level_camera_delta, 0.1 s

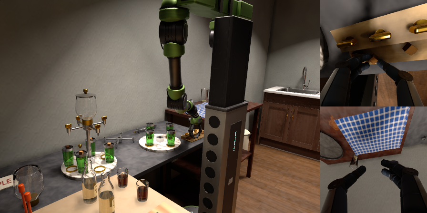R 548 113 1913, -32 87 38, -76 0 -65, 34, tips 0 -26 146, 12 25 147, -12 25 146. L 268 581 1502, -4 98 -19, 89 12 43, 14, tips 0 16 146, 12 -15 147, -12 -16 147. Base. Camera 608, 0 23 97, 100 -2 0

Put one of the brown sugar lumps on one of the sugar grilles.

R500500500500500500501t500499499i500500500m500501500 L500500500500500500495t500498499i500502499m500501499 B500500500
